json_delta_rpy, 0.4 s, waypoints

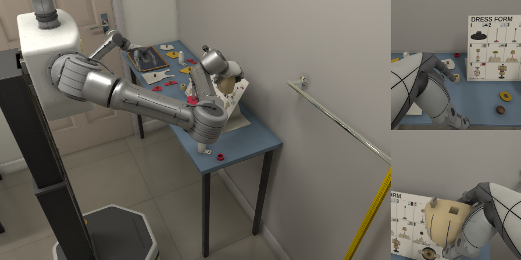R 690 -27 1143, 5 53 -85, 100 -7 1, 74, tips 11 4 134, 25 94 136, 6 95 135, -11 92 131. L 483 459 1004, 15 -51 -84, -95 -31 2, 53, tips 11 -3 134, 17 -98 135, 7 -47 80, -11 -43 71. Base. Camera 45 -1137 1916, 31 70 -64, 91 -42 -1

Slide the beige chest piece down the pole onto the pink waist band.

{"right": {"position": {"x": -91.5, "y": 132.0, "z": 49.0}, "rotation": {"roll": -0.1, "pitch": 0.6, "yaw": 3.0}, "grip": 0.57, "thumb": {"thumb_x": -1.0, "thumb_y": 23.1, "thumb_z": -1.0}, "index": {"index_x": -1.0, "index_y": -12.0, "index_z": -0.8}, "middle": {"middle_x": 0.0, "middle_y": -6.1, "middle_z": -0.4}, "ring": {"ring_x": 0.4, "ring_y": -3.9, "ring_z": 0.0}}, "left": {"position": {"x": 0.1, "y": 0.5, "z": -0.3}, "thumb": {"thumb_x": -0.3, "thumb_y": -0.3, "thumb_z": 0.0}, "index": {"index_x": 0.0, "index_y": -0.2, "index_z": 0.0}, "middle": {"middle_x": 0.0, "middle_y": 0.0, "middle_z": 0.1}, "ring": {"ring_x": 0.0, "ring_y": 0.0, "ring_z": 0.1}}, "base": {"forward": 0.0, "left": 0.1, "turn_left": 0.0}}
